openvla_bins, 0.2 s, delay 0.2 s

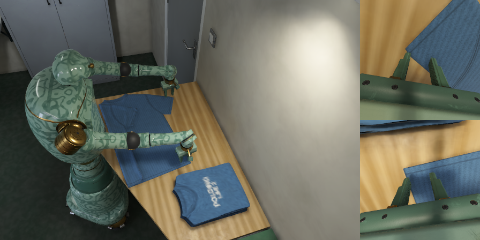R 28 223 1549, -6 64 77, -90 30 -32, 40. L -76 -179 1874, -5 64 76, -89 31 -32, 40. Base. Camera 1381, 5 -64 -77

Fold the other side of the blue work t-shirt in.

129 131 132 128 128 128 93 128 131 132 128 128 128 92 128 128 128
